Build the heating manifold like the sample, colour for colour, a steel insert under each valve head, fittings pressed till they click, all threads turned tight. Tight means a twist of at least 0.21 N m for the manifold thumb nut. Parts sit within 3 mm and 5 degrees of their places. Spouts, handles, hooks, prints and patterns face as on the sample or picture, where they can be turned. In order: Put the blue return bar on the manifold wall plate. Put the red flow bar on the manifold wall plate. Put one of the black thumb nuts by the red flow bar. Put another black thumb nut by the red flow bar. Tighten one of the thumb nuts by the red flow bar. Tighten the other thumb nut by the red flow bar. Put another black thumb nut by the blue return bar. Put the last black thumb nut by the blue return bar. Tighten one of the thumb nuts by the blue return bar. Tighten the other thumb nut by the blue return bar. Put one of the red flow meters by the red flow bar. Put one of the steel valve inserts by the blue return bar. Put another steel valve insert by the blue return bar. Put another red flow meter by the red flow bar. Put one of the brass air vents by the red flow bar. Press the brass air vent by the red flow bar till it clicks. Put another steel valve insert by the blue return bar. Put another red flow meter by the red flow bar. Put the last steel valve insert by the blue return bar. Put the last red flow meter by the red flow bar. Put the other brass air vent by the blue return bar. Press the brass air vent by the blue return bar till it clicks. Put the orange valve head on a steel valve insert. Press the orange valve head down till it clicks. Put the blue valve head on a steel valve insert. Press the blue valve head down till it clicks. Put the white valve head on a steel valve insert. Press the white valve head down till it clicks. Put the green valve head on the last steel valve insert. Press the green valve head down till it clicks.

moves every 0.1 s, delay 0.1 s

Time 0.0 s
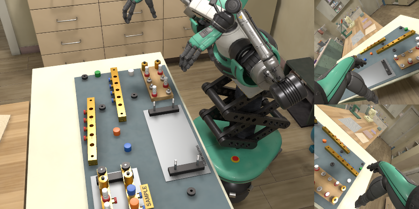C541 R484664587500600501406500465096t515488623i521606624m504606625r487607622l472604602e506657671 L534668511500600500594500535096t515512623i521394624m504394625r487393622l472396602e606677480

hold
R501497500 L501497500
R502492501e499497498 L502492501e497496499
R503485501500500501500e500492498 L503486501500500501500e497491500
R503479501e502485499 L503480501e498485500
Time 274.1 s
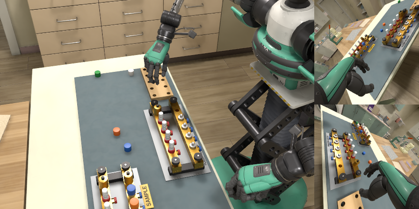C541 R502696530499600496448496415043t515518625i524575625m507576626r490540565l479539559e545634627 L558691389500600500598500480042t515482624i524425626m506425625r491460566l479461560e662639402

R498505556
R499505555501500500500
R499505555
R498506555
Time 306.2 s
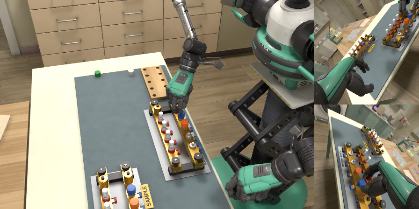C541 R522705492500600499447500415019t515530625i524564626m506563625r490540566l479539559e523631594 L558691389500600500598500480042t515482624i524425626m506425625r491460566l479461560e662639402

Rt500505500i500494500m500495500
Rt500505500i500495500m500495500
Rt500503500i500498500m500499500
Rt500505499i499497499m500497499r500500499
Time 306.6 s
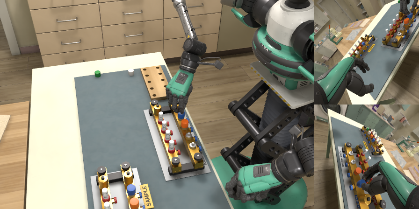C541 R522705492500600499447500415006t515536625i524557625m506557625r490540566l479539559e523631594 L558691389500600500598500480042t515482624i524425626m506425625r491460566l479461560e662639402

Rt500502500i500499500m500499500r501500500
Ri500499500
R500500500
R500501500r499500500
Rr499500500
R500501501
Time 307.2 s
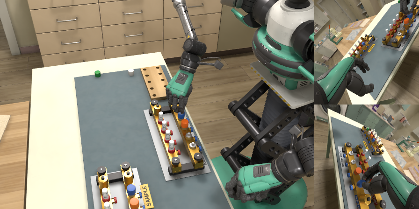C541 R522705492500600499447500415003t515538625i524556626m506556625r490540566l479539559e523631594 L558691389500600500598500480042t515482624i524425626m506425625r491460566l479461560e662639402

hold
R500501500
R500501500
R500503500
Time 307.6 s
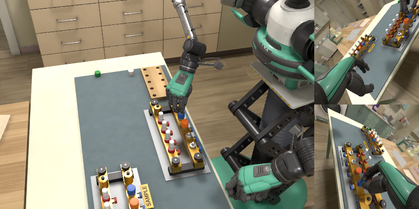C541 R522705492500600499447500415003t515538625i524556626m506556625r490540566l479539559e523631594 L558691389500600500598500480042t515482624i524425626m506425625r491460566l479461560e662639402

R500506500
R501509500
R501512501
R500515501
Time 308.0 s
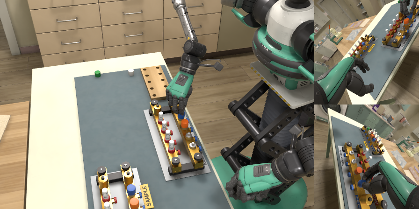C541 R522706492500600499447499415004t514537625i524556626m506555625r490540566l479539559e522632594 L558691389500600500598500480042t515482624i524425626m506425625r491460566l479461560e662639402

R499517501
R499517501t502500500
R499516501
R497501499500500500500m501501501
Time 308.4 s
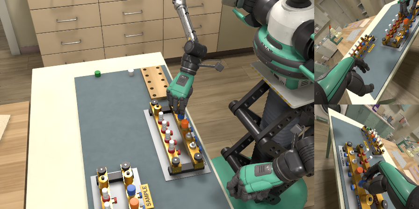C541 R522707492499600499448499415003t513538624i524556626m506555625r490540566l479539559e522633593 L559691389500600500598500480042t515482624i524425626m506425625r491460566l479461560e662639402

Rt503501500
Rt503501500
Rt501502500
Rm499500500
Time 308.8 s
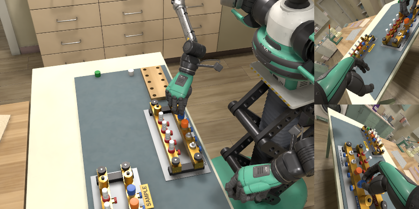C541 R521706491500600499448499415005t515537625i524556626m507556626r490540566l479539559e522633593 L558692389500600500598500480042t515482624i524425626m506425625r491460566l479461560e662639402

R500501500
R500500500
R500499500t501499500i500502500m500501500
R498494502t501494500i500507500m500506500
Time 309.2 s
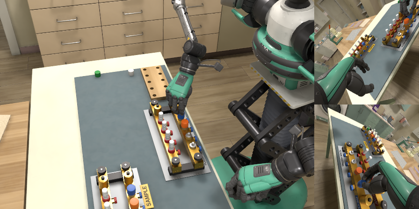C541 R522706491500600499448499415004t515538625i524556625m506556626r490540566l479539559e522633594 L558691389500600500598500480042t515482624i524425626m506425625r491460566l479461560e662639402

R496488506t501498500i500502500m500501500
R489487519t500494500i500505500m500505500
R482491533t499491500i500509500m500509500e515493535
R475497544t499485500i500514500m500515500e521496544
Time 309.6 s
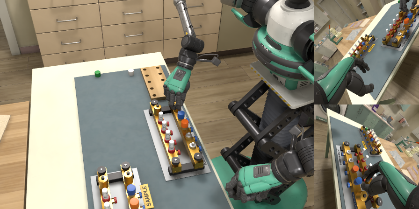C541 R517702498499600499448499415016t516531625i524563625m506562626r490540566l479539559e526630602 L558691389500600501598500480042t515482624i524425626m506425625r491460566l479461560e662639402

R472502549i500512500m500513500e525501545
R471506551t500492500e528506544
R471507551i500503500e529507539 L500500500
R471508551e528506533
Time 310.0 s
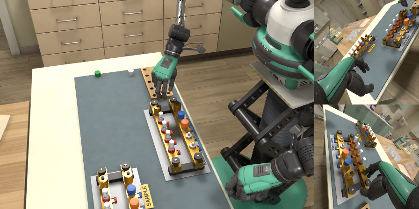C541 R506704518499600498448498415041t515519625i524575625m506575626r490540566l479539559e537632619 L558691389500600500598500480042t515482624i524425626m506425625r491460566l479461560e662638402

R471508551
R471507550500500499500
R471507550
R471508551
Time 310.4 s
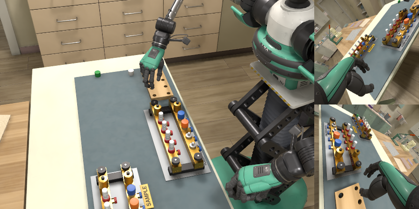C541 R495706536500600498447498415042t515519625i524575626m506575626r490540566l479539559e545634628 L558692389500600500598500480042t515482624i524425626m506425625r491460566l479461560e662639402

R471507551
R471507550
R471507550
R471509550500499500500
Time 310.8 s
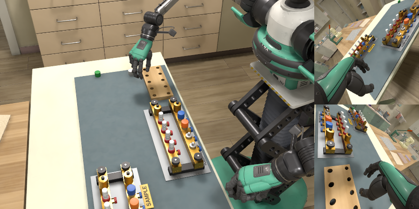C541 R482710559500600498447498415042t515519625i524575626m506575626r490540566l479539559e554638634 L558691389500600500598500480042t515482624i524425626m506425625r491460566l479461560e662639402

R472509549
R474513544
R478516537
R486518524
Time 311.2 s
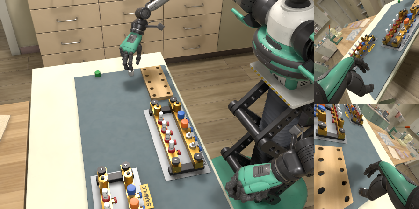C541 R472714575500600498447498415042t515519625i524575626m506575626r490540566l479539559e554639634 L558691389500600500598500480042t515482624i524425626m506425625r491460566l479461560e662639402

R493516512500500501500
R498510504e496498498
hold
hold
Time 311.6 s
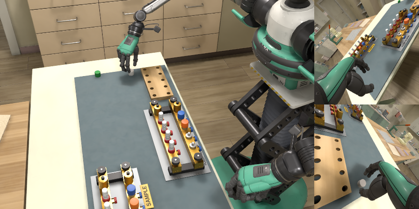C541 R469719580499600497447497415042t515519625i524575626m506575626r490540566l479539559e551639633 L558692389500600500598500480042t515482624i524425626m506425625r491460566l479461560e662639402

hold
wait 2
R500505500t500503500i500497500m500497500
R500510500t500505499i500498499m500498499
R500513500t501510498i500496499m500496498r500500498l500500499
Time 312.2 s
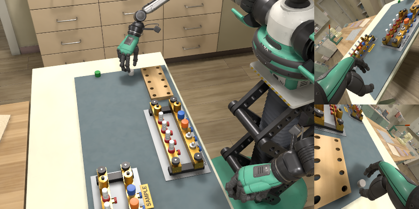C541 R469720580499600498447497415041t515519625i524574626m506575626r490540566l479539559e551639633 L558692389500600500598500480042t515482624i524425626m506425625r491460566l479461560e662639402

R499512500t500504500i500496500m500495500r501500500l500500501
R500509500t500503501r500500501
Rt499501501i500497501m500497501r500500501l500500501
Rt500504500i500496500m500495500
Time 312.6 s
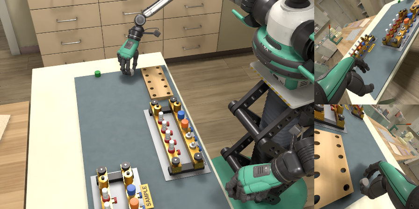C541 R469725580499600498447498415029t515526625i524569625m506569625r490540566l479539560e549640631 L558692389500600500598500480042t515482624i524425626m506425625r491460566l479461560e662639402

R500500500t500505500i500495500m500495500
Rt500505500i500494500m500495500
Rt500499500i500495500m500499500
Ri500494500
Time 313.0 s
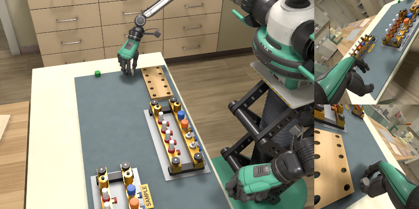C541 R469725580499600498447497415021t515529625i524564626m506565626r490540566l478539560e549640631 L558692389500600500598500480042t515482624i524425626m506425625r491460566l479461560e662639402

Rt500507498i500498499m500497499r500500499l500500499
Rt501515497i499498499m500494498r500500497l501500497
Rt501513497i499500499m500496498
R500498500t501512497i499496499m500495498r500500497
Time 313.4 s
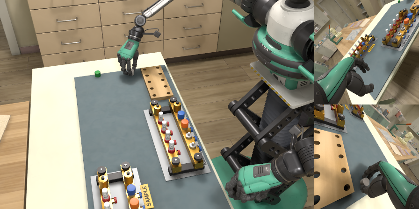C541 R469725580499600498447497415019t515530625i524563626m506565626r490540564l479539558e549640631 L558692389500600500598500480042t515482624i524425626m506425625r491460566l479461560e662639402

R500493500t501510497m500494497r500500497l501500497
R501487497i499494498
R506481488r500500497
R512479477r500500497l500500498
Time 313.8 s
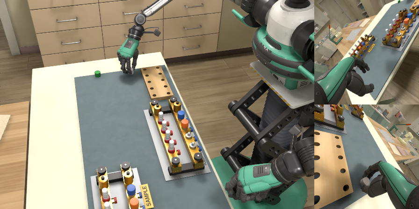C541 R469723580499600498447497415019t515530624i524563626m506565625r490540561l479539555e550639632 L558692389500600500598500480042t515482624i524425626m506425625r491460566l479461560e662639402

R519480464
R523483455i500496499m500494498r500501497l500500498
R525486451
R526488450t501512497l500501498
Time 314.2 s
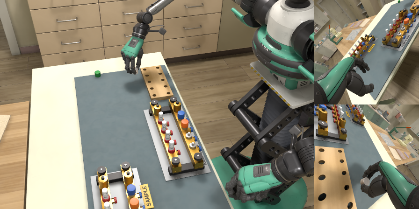C541 R477714564498600498447497415019t515530624i524563625m506565625r490540558l479539553e552638633 L558692389500600500598500480042t515482624i524425626m506425625r491460566l479461560e662639402

R526489450t501514496i499495498m500493498r499501499
R526489450t501515496i499494499m500492498l500501499
R525489449i499494498r500502499l500501499
R526490449500501500500
